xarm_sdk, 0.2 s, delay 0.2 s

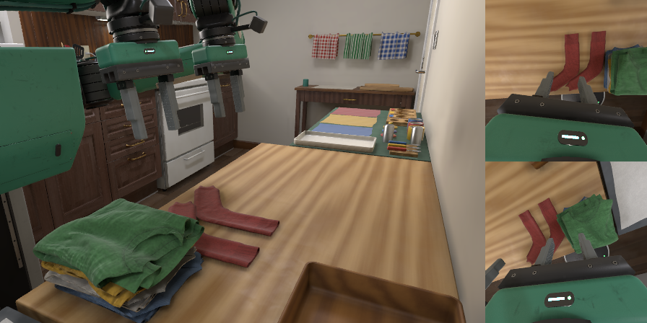R 535 -32 243, 17 1 -99, -25 -97 -5, 50. L 552 173 240, 17 0 -99, -25 -97 -4, 50. Base. Camera 869 -425 352, -41 85 -32, 90 43 -1
right.set_servo_cartesian([534.6, -31.6, 242.6, -177.0, -9.3, -15.2])
right.set_gripper_position(385)
left.set_servo_cartesian([552.2, 173.4, 239.7, -177.5, -9.4, -14.6])
left.set_gripper_position(390)
base.move(0.0, 0.0, 0.0)

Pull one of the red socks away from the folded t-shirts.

right.set_servo_cartesian([534.9, -29.3, 242.4, -177.1, -9.3, -15.2])
left.set_servo_cartesian([552.5, 175.7, 239.0, -177.6, -9.4, -14.6])
base.move(58.4, 93.1, 0.0)
